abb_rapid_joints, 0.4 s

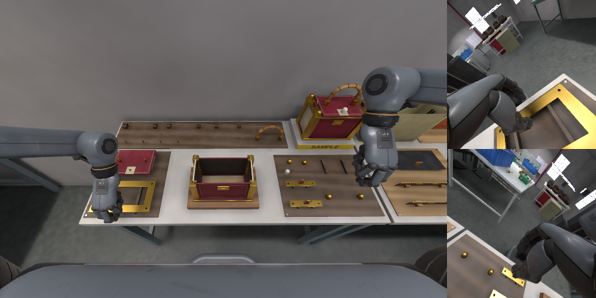R joints 104 95 -126 104 -64 96 15, 357 -370 968, 0 0 -100, -100 -1 0, 32, tips 17 22 123, 26 71 125, 6 71 124, -13 40 67. L joints 78 83 -122 101 -69 74 19, 313 352 809, 0 0 -100, 100 1 0, 40, tips 17 -19 124, 26 -75 125, 6 -75 125, -13 -40 66. Torso joints 661. Base. Head 0 55. Camera 123 0 1405, 57 0 -82, 0 -100 0
T_ROB_R: MoveAbsJ [103.6,94.5,-126.2,103.9,-64.2,95.8,15.4], vmax, fine, tool0;
T_ROB_R: g_MoveTo 32.0;
T_ROB_R: Set_thumb [16.8,22.4,123.0];
T_ROB_R: Set_index [25.7,70.8,124.5];
T_ROB_R: Set_middle [5.6,71.0,124.0];
T_ROB_R: Set_ring [-13.1,40.1,66.7];
T_ROB_L: MoveAbsJ [78.4,83.1,-122.0,101.4,-68.7,73.6,19.0], vmax, fine, tool0;
T_ROB_L: g_MoveTo 39.9;
T_ROB_L: Set_thumb [16.8,-18.7,123.6];
T_ROB_L: Set_index [26.1,-75.2,124.9];
T_ROB_L: Set_middle [5.6,-75.1,124.5];
T_ROB_L: Set_ring [-13.1,-40.2,66.4];
Set_torso [661.1];
Set_base [0.0,0.0,0.0];
Set_head [0.0,55.0];

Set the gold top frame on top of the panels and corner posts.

T_ROB_R: MoveAbsJ [103.8,94.6,-126.2,104.0,-64.2,95.8,15.5], vmax, fine, tool0;
T_ROB_R: g_MoveTo 32.3;
T_ROB_R: Set_thumb [16.9,22.5,123.0];
T_ROB_R: Set_index [25.3,70.5,124.5];
T_ROB_R: Set_middle [5.6,71.1,124.0];
T_ROB_R: Set_ring [-13.1,40.1,66.8];
T_ROB_L: MoveAbsJ [78.0,82.7,-121.9,101.0,-68.6,73.3,18.9], vmax, fine, tool0;
T_ROB_L: g_MoveTo 40.2;
T_ROB_L: Set_thumb [16.9,-18.5,123.6];
T_ROB_L: Set_index [25.7,-75.2,124.9];
T_ROB_L: Set_middle [5.6,-75.2,124.5];
T_ROB_L: Set_ring [-13.4,-40.8,65.7];
Set_head [0.1,55.0];
